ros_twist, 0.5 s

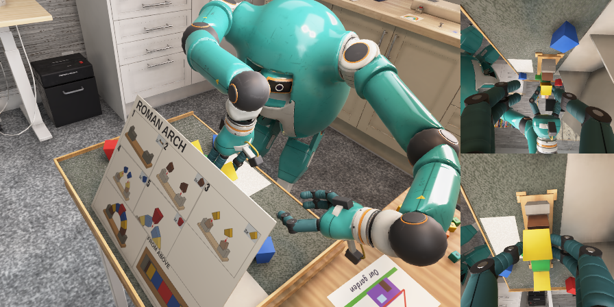R 525 119 132, -6 -19 -98, 96 -27 0, 35, tips 0 -26 145, 12 26 147, -12 26 147. L 540 305 155, -24 -81 -53, 96 -28 0, 52, tips 0 35 145, 12 -34 146, -12 -34 146. Base. Camera 995 423 648, -65 -41 -64, -58 81 8

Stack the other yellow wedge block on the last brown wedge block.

right_twist: {linear: {x: 0.004, y: -0.010, z: -0.033}, angular: {x: -0.03, y: -0.04, z: 0.02}}
right_gripper: {position: 0.020}
right_thumb: {thumb_x: 0.000, thumb_y: 0.000, thumb_z: 0.000}
right_index: {index_x: 0.000, index_y: 0.000, index_z: 0.000}
right_middle: {middle_x: 0.000, middle_y: 0.000, middle_z: 0.000}
left_twist: {linear: {x: 0.000, y: 0.000, z: 0.000}, angular: {x: 0.00, y: 0.00, z: 0.00}}
left_gripper: {position: 0.053}
left_thumb: {thumb_x: 0.000, thumb_y: 0.000, thumb_z: 0.000}
left_index: {index_x: 0.000, index_y: 0.000, index_z: 0.000}
left_middle: {middle_x: 0.000, middle_y: 0.000, middle_z: 0.000}
cmd_vel: {linear: {x: 0.000, y: 0.000}, angular: {z: 0.000}}
